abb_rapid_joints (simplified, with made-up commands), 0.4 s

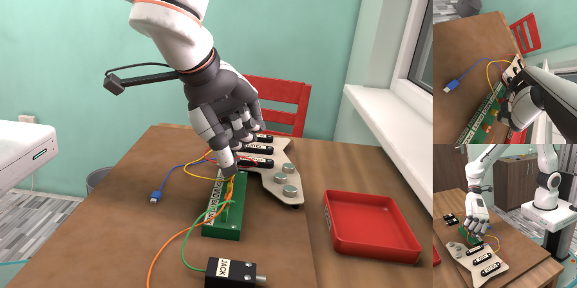R joints 8 14 117 -118 -48 48, 612 26 820, 44 -17 -88, 1 98 -18, 0, tips 24 51 155, 26 79 156, 9 64 89, -14 60 79, -31 60 72. Torso joints 397. Base. Camera 645 -515 1106, -12 91 -40, 99 15 6
MoveAbsJ [7.6,13.8,116.6,-118.0,-48.0,48.4], v10, fine, tool0;
g_MoveTo 0.0;
Set_thumb [23.8,50.6,154.6];
Set_index [26.4,79.2,155.9];
Set_middle [9.4,63.6,89.2];
Set_ring [-14.0,60.3,79.4];
Set_little [-31.1,59.6,71.9];
Set_torso [396.7];
Set_base [0.0,0.0,0.0];

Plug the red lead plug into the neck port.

MoveAbsJ [7.5,13.8,116.5,-118.1,-48.1,48.7], v10, fine, tool0;
g_MoveTo 0.3;
Set_thumb [25.3,59.6,150.2];
Set_index [27.8,71.2,151.8];
Set_middle [9.4,63.2,89.4];
Set_ring [-14.2,60.6,78.9];
Set_little [-30.4,59.2,72.4];
Set_base [-0.1,0.0,0.0];
